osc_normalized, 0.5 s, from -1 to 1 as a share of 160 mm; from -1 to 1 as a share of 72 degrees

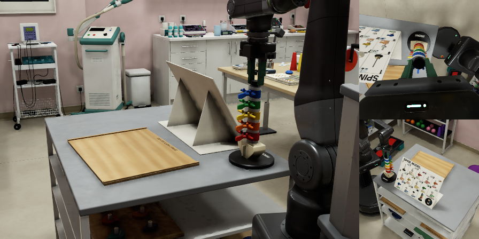R 461 53 272, 0 0 -100, -87 -49 1, 30. Base. Camera -787 415 528, 95 -9 -29, -10 -100 0

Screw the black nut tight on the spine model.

[0.002, -0.003, 0.000, 0.000, -0.003, -0.703, 0.99, 0.000, 0.000, 0.000]
